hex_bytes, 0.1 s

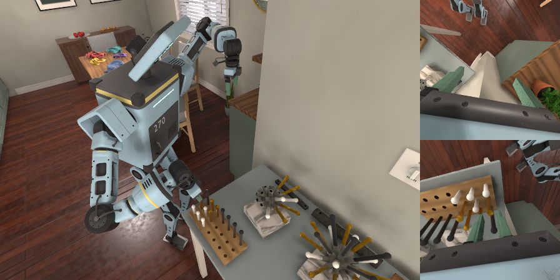R -104 806 581, 22 96 15, -58 0 82, 27. L 87 525 1056, 0 100 0, 39 0 92, 110. Base. Camera 1742, -4 64 77, 100 6 0

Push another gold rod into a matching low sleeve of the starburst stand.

7FB80386D7F8808811C24800800800800800800000800800800
